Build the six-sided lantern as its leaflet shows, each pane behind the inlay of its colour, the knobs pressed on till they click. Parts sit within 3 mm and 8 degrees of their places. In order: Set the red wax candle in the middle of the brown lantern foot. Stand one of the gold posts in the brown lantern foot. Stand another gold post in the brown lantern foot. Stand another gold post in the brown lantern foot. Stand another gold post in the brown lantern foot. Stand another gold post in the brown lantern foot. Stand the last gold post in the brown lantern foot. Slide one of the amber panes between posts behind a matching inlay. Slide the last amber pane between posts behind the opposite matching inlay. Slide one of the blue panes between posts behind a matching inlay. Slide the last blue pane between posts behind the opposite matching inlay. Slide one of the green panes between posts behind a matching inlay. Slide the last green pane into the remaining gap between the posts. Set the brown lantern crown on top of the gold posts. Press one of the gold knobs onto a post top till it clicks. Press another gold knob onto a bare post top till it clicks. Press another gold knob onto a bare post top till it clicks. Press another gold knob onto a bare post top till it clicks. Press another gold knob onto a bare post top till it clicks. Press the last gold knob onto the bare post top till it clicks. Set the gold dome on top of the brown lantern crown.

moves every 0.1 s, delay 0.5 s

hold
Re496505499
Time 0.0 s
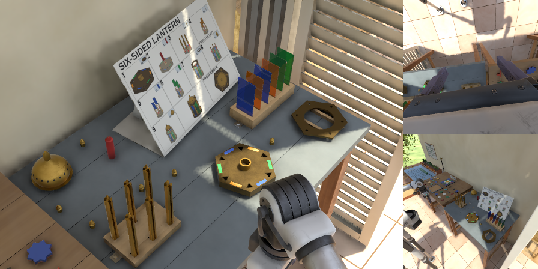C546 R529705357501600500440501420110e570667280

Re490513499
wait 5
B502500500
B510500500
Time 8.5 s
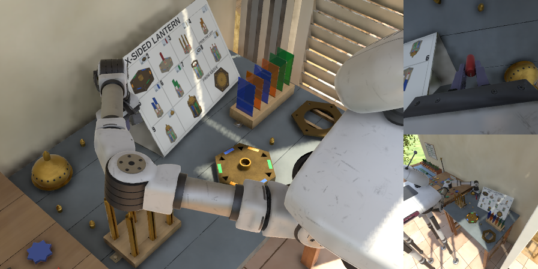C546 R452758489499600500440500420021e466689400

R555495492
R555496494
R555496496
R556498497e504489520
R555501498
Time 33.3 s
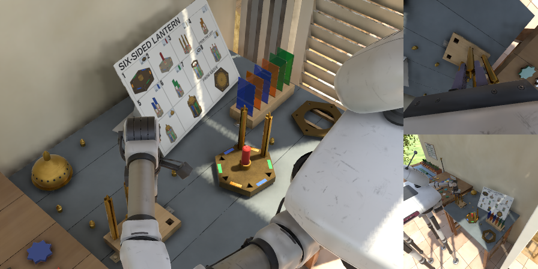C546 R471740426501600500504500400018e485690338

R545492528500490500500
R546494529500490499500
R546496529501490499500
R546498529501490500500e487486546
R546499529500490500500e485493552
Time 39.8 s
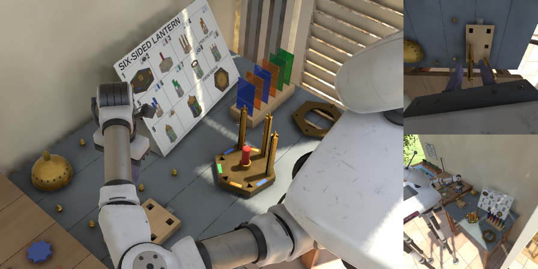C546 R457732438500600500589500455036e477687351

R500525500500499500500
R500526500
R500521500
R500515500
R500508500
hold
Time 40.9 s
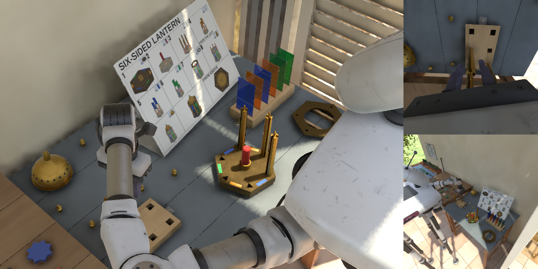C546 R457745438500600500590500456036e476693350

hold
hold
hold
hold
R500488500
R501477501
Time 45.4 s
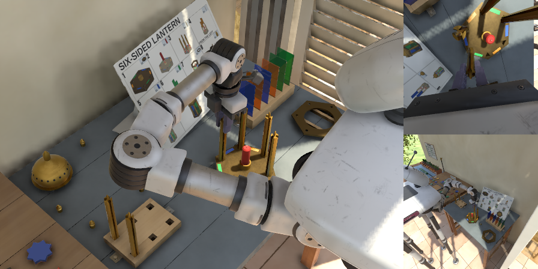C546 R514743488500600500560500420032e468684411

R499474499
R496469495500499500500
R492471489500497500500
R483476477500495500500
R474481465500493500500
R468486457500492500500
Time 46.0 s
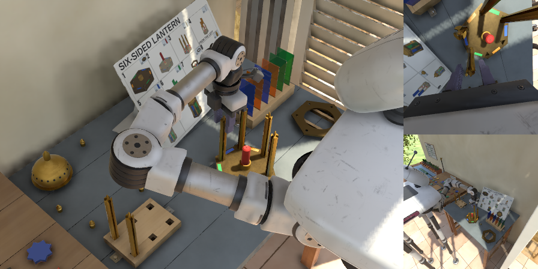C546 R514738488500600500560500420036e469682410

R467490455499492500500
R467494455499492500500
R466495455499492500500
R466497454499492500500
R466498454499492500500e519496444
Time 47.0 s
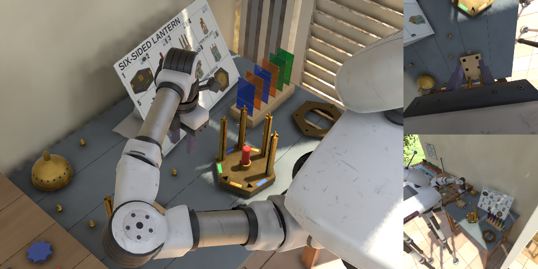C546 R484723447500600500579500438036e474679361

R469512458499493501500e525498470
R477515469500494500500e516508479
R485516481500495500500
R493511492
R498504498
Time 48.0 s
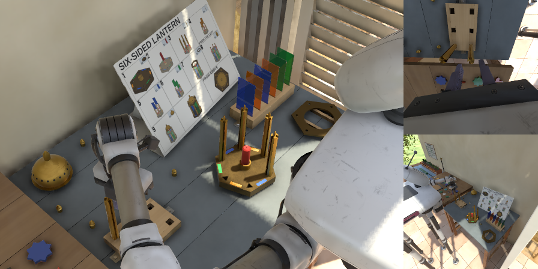C546 R461732415500600500589500455036e492684332

R500525500
R500521500
R500515500
R500508500
hold
hold
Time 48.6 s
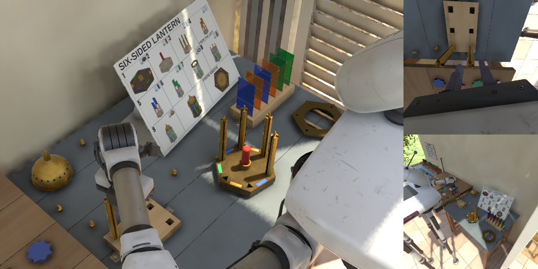C546 R461740415500600500590500456036e492688331

R500499500500500500464
hold
hold
hold
hold
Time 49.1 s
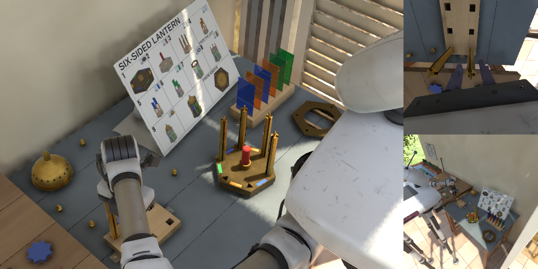C546 R461745415500600500590500456036e491690331

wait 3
R500488500
R501477501
R508474506500502500500
R518476512500505500500
R529481520500506500500
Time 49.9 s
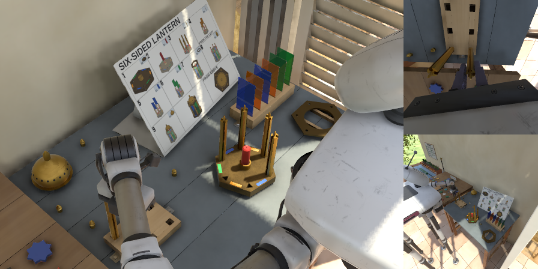C546 R461745415500600500590500456018e491690331

R538485526500507500500
R543490529500508500500
R543492530500508500500
R543494530500508499500
R544496530500508499500
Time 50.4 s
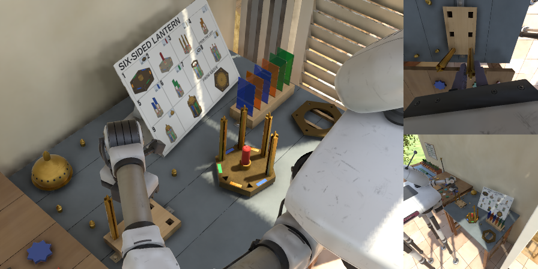C546 R468733420500600500587500451018e490683334

R544498530500508499500
R544500530500508500500
R544501530500508500500
R544502530501508499500
R543503530501508499500e481505555
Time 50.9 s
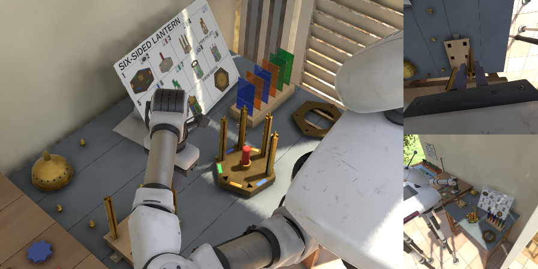C546 R488729434500600500580500440018e482676347

R543505530500508500500e482507560
R542510530500507500500e489500561
R539513527500507499500e497494556
R528515519501506499500e500498540
R516515511501504500500
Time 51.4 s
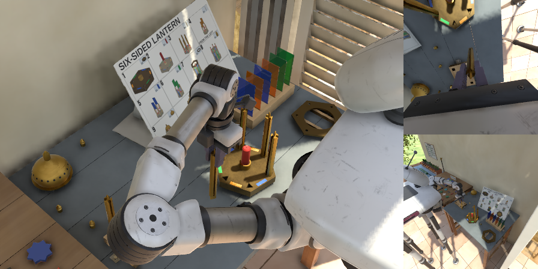C546 R512729450500600499570500429018e473671372

R507510505
R502503502500501500500
hold
hold
R499502500
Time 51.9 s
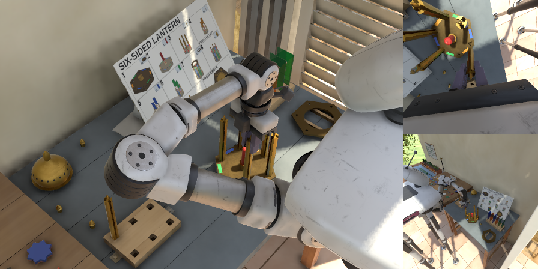C546 R530736463500600499561499421018e471671398

R499504500
R500506500
R500509500
R500511500
R500511500
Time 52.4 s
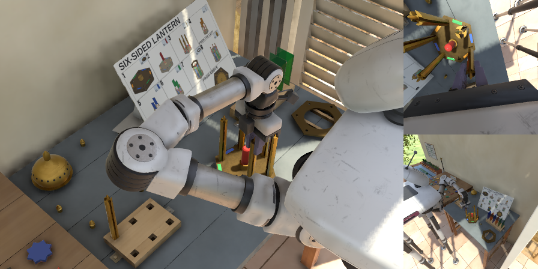C546 R531737464500600499560500420018e471671399

R500507500
hold
hold
R500501500500500500518
hold
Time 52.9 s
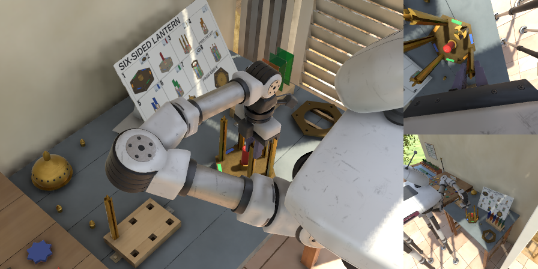C546 R531743464500600499560499420018e470673400

hold
hold
hold
hold
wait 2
R500489500
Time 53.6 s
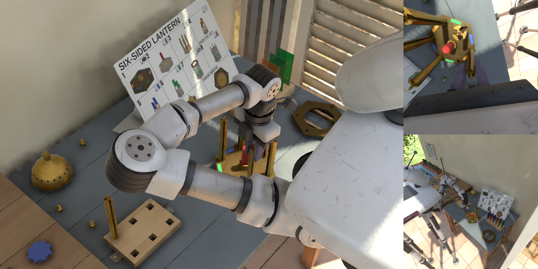C546 R531743464500600499560499420035e470673400

R499477500
R496470498500499500500e498505494
R491471496500498500500e495512490
R479476491500496500500e497508476
R466481485500494500500e499506461
R457486481500493500500e502505452
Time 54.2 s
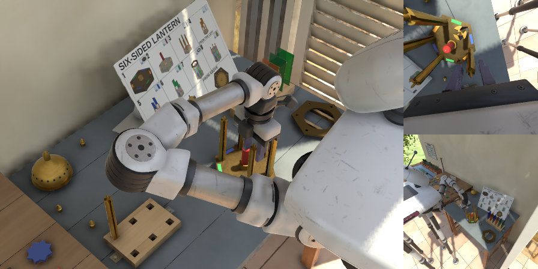C546 R531738464500600500560500420036e470671399

R454490479499493500500e506501449
R453493479499493500500e508503452
R452494479500493500500
R452496479500493501500
R452497479500492501500
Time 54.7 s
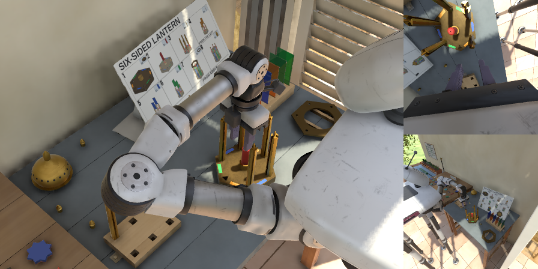C546 R518726458500600500566500425036e469676383

R452498479499492500500
R452500479499493500500e513499473
R452501479500493501500
R452502479500493501500
R452504480500493500500e511494484
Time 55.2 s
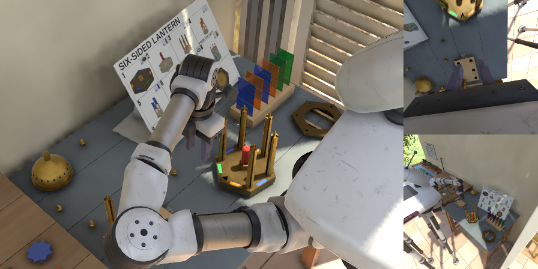C546 R490723446501600500577500436036e474680360

R452506480500493500500e511489487
R454508480500492501500
R457512481500493501500
R468515487500495501500
R481515492500496501500
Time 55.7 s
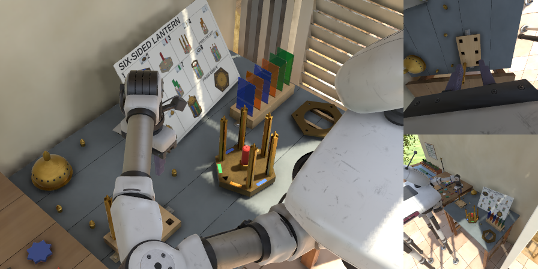C546 R464725434501600500584499446036e480680348

R492510497
hold
hold
hold
hold
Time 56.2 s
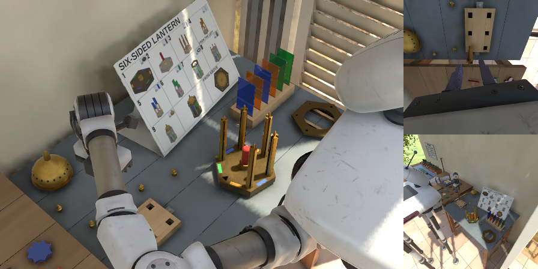C546 R448731427501600500589500455036e482683344

R500509500500499500500
R500519500
R501525500
R501525500500499500500
R500521499
R500514500500500500500
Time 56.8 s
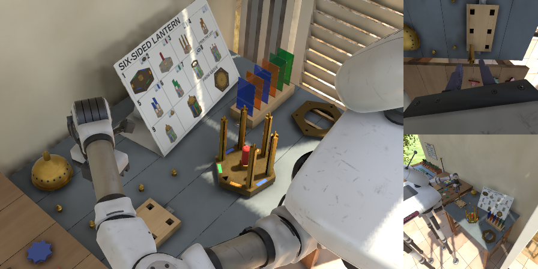C546 R447732427500600500589500455036e482684344

R500507500
R500502500
hold
R500500500500500500464
hold
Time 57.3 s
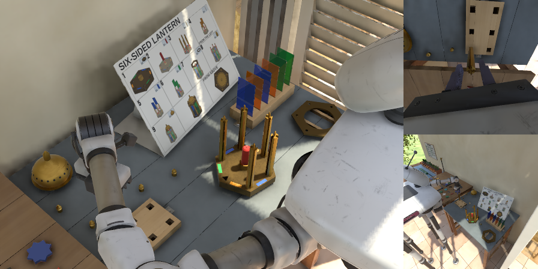C546 R448744426500600500590500457036e481689343

hold
hold
hold
hold
hold
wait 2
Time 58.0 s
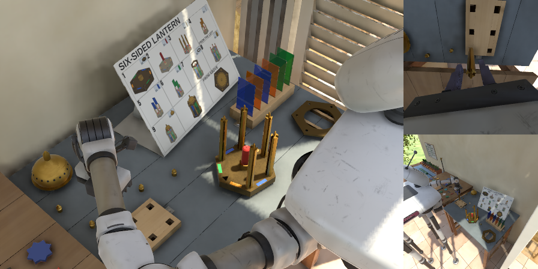C546 R448745427500600500590500456022e481689343

hold
R500487500
R501475502500499500500
R511471508500496500500
R522476515500494500500
R534481522500492500500
R543485527500490500500
R547490529500490500500
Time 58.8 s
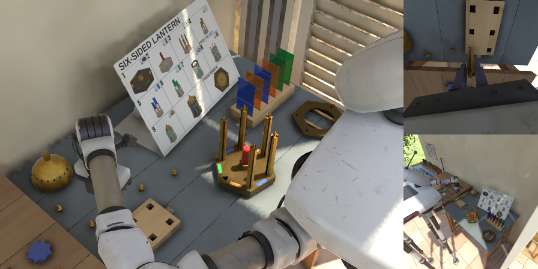C546 R448740427500600500590500457018e481687344

R547493530500490499500
R547496530500489499500
R547497531500489500500
R548499530501490500500e492487532
R548501530501490499500e486502537
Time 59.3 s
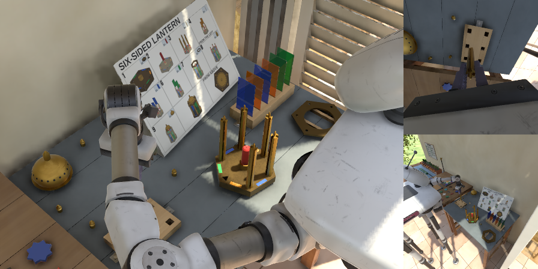C546 R466730439500600500596500472018e480678350

R547503530501490499500e487502542
R546505531500489499500e487504547
R546509529500489500500e488508550
R543513527500490500500e493503549
R532516520501492500500e498499536
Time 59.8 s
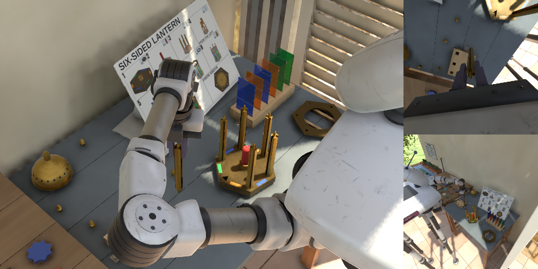C546 R491729455500600500600500491018e474672367

R520516512501494500500
R509510505
R502503502
hold
R499500500
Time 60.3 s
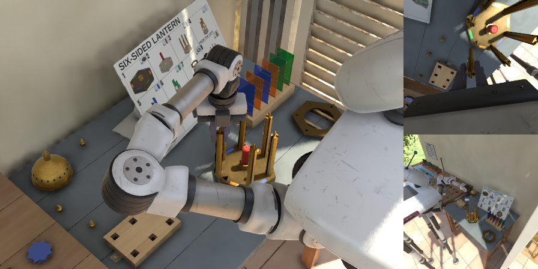C546 R513735470500600499600500509018e470672392

hold
R500502500
R500504500
R500507500
R500509499
R500511499
R500512500
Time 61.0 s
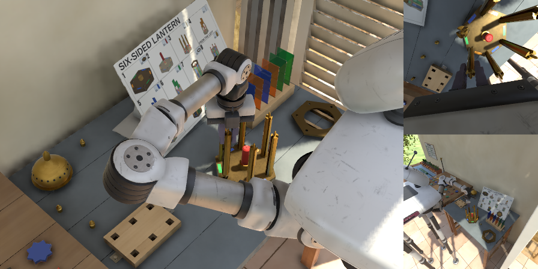C546 R516737471500600500599500512018e470673394

R500507500
R500502500
hold
hold
R500502499500500500518
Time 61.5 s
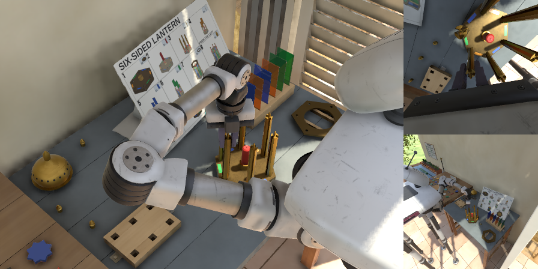C546 R516742471500600500599500512018e469675395

hold
hold
hold
hold
hold
hold
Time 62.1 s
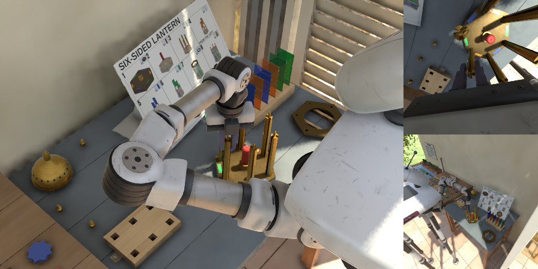C546 R516743471500600501599500512018e469675394

hold
hold
hold
hold
R500488500
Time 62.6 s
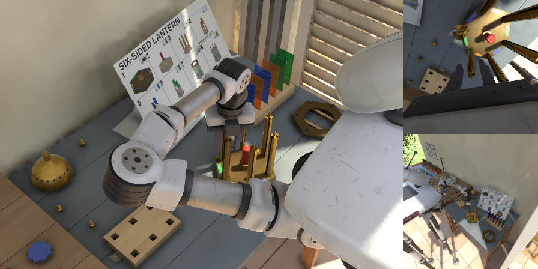C546 R516743471500600500599500512036e469675394

R500475501500500500497
R501470504500498500500
R503471510500495500500e502494510
R508477525500491500500e502498529
R513484539500488499500e503506547
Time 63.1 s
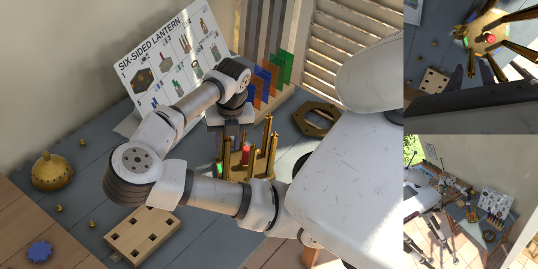C546 R516742471500600500599500511036e469675394

R516491548499487500491e507505555
R517496551500486500488e513499555
R518499552500485500500
R517501552501485500500
R517504553501486500500
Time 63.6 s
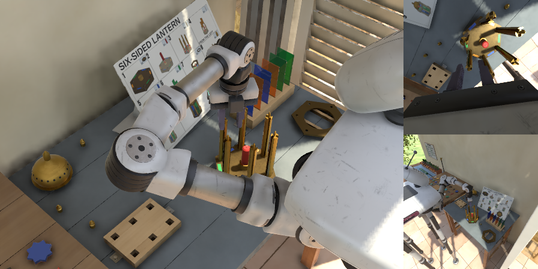C546 R518728481500600500597500524033e471672405

R517506552501486500500
R517509552501485500500
R516511551501485500500
R516515550501486500500
R515519546501487500500
